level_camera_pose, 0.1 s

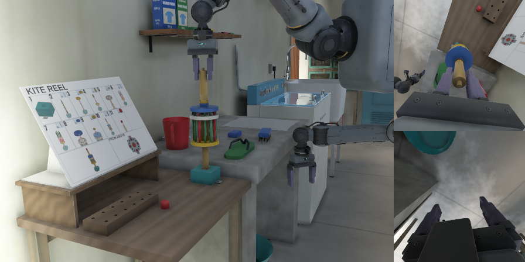R 432 549 1494, 0 100 0, 95 0 31, 94. L 20 76 1255, -1 100 0, -97 -1 22, 35. Base. Camera 1147, -1 21 98, 100 3 0
R608637623500600500595500531094 L505519564499600500403499522035 B500500500

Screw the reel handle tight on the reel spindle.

L505519564500600500403500476035
